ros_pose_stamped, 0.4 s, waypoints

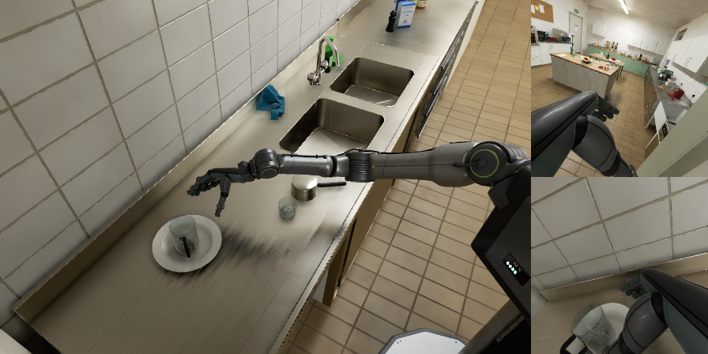R 796 -592 144, 67 43 -61, 54 -84 0, 114, tips 18 -12 146, 25 125 148, 5 125 149, -15 125 145, -34 123 123. L 422 411 590, 73 -18 -66, -23 -97 1, 114, tips 18 13 147, 25 -124 148, 5 -124 149, -15 -125 145, -33 -123 122. Camera 773 241 1066, -15 -69 -71, -97 23 -2
right_pose: {position: {x: 0.7962, y: -0.5917, z: 0.1438}, orientation: {x: -0.862, y: -0.253, z: -0.422, w: 0.123}}
right_gripper: {position: 0.1142}
right_thumb: {thumb_x: 0.0182, thumb_y: -0.0125, thumb_z: 0.1464}
right_index: {index_x: 0.0249, index_y: 0.1246, index_z: 0.1482}
right_middle: {middle_x: 0.0045, middle_y: 0.1248, middle_z: 0.1490}
right_ring: {ring_x: -0.0152, ring_y: 0.1249, ring_z: 0.1447}
right_little: {little_x: -0.0337, little_y: 0.1227, little_z: 0.1226}
left_pose: {position: {x: 0.4219, y: 0.4108, z: 0.5899}, orientation: {x: 0.904, y: -0.105, z: 0.411, w: 0.053}}
left_gripper: {position: 0.1142}
left_thumb: {thumb_x: 0.0179, thumb_y: 0.0126, thumb_z: 0.1470}
left_index: {index_x: 0.0251, index_y: -0.1241, index_z: 0.1484}
left_middle: {middle_x: 0.0047, middle_y: -0.1245, middle_z: 0.1491}
left_ring: {ring_x: -0.0149, ring_y: -0.1253, ring_z: 0.1446}
left_little: {little_x: -0.0334, little_y: -0.1230, little_z: 0.1224}

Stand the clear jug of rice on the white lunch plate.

right_pose: {position: {x: 0.7792, y: -0.6030, z: 0.1653}, orientation: {x: -0.861, y: -0.256, z: -0.422, w: 0.126}}
right_thumb: {thumb_x: 0.0182, thumb_y: -0.0121, thumb_z: 0.1469}
right_index: {index_x: 0.0248, index_y: 0.1246, index_z: 0.1484}
right_middle: {middle_x: 0.0046, middle_y: 0.1250, middle_z: 0.1490}
right_ring: {ring_x: -0.0151, ring_y: 0.1246, ring_z: 0.1447}
right_little: {little_x: -0.0335, little_y: 0.1222, little_z: 0.1226}
left_pose: {position: {x: 0.4221, y: 0.4108, z: 0.5900}, orientation: {x: 0.904, y: -0.105, z: 0.411, w: 0.053}}
